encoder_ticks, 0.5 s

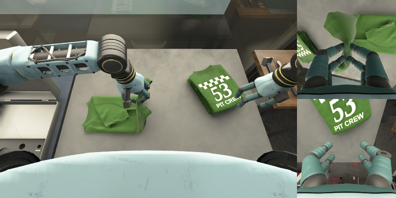R joints 71 97 -81 131 85 -80 124, 332 -364 200, 0 1 -100, 0 -100 -1, 64, tips 18 -40 131, 19 39 131, -19 39 131, -19 -40 131. L joints 72 38 -85 124 76 -80 -5, 351 34 189, 1 -22 -98, -1 98 -22, 3, tips 19 11 129, 19 -8 129, -19 -10 130, -19 8 129. Torso joints 780. Base. Head 0 64. Camera 115 -1 658, 43 0 -90, 0 -100 0
2850,3151,1124,3538,3016,1136,3463,64,18,-40,131,19,39,131,-19,39,131,-19,-40,131,2873,2483,1076,3458,2910,1141,1992,3,19,11,129,19,-8,129,-19,-10,130,-19,8,129,780,0,0,2048,2049,2778

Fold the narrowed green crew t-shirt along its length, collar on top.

2850,3151,1123,3537,3014,1137,3463,64,18,-40,131,19,40,131,-19,40,131,-19,-40,131,2857,2625,1088,3517,2938,1206,1909,0,19,-15,113,19,28,99,-19,30,98,-19,-29,99,780,0,0,2048,2048,2778
